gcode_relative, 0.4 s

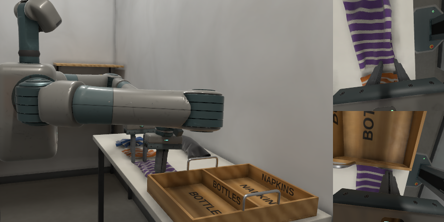R 466 -133 22, -9 0 -100, -100 0 9, 2. L 481 135 14, 0 0 -100, -100 0 0, 41. Base. Camera 49 -1138 445, 39 91 -16, 92 -39 4

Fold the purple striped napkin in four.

T1 G91 G1 X11.1 Y-0.3 Z-4.6 A0.1 B-3.6 C0.1 S0.0
T2 G91 G1 X0.0 Y0.0 Z0.0 A0.0 B0.0 C0.0 S40.7
